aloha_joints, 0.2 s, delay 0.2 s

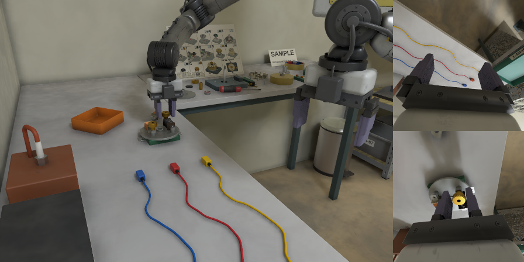R joints 5 65 -31 108 58 -76 -34, 367 -437 64, 0 0 -100, -90 44 0, 31. L joints 47 22 -60 109 54 -111 70, 444 66 190, 0 0 -100, 0 100 0, 94. Torso joints 439. Base. Camera 958 225 396, -68 -61 -41, -67 74 1
[0.821, 0.385, -1.039, 1.909, 0.949, -1.930, 1.218, 1.00, 0.092, 1.142, -0.536, 1.883, 1.015, -1.328, -0.592, 0.33, 0.439, 0.000, 0.000, 0.000]

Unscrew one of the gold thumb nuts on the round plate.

[0.820, 0.386, -1.040, 1.909, 0.947, -1.929, 1.217, 1.00, 0.002, 1.053, -0.375, 1.881, 0.958, -1.417, 0.271, 0.33, 0.440, 0.000, 0.000, 0.000]
